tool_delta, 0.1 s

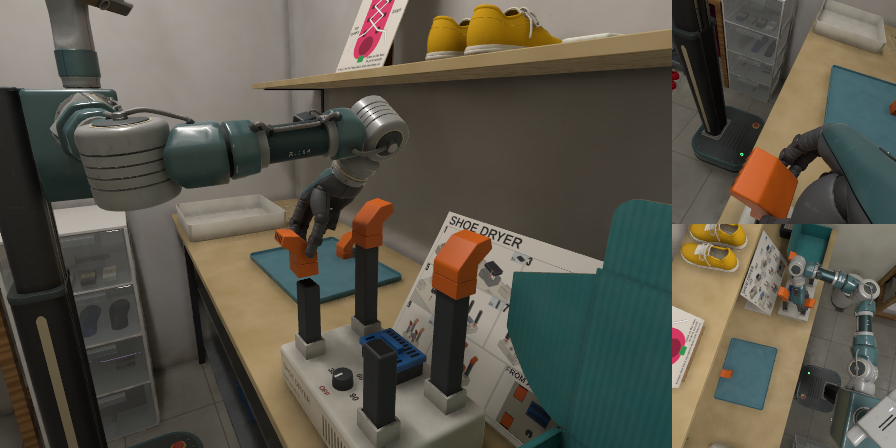R -54 229 622, -28 92 -29, -43 15 89, 41, tips 15 18 124, 24 74 125, 6 74 125, -10 43 56, -22 42 51. Base. Camera 497, 0 30 96, 100 1 0

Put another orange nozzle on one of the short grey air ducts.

R493495509503500493485t502520496i499490498m500490497r500500500l501500500 B500500500
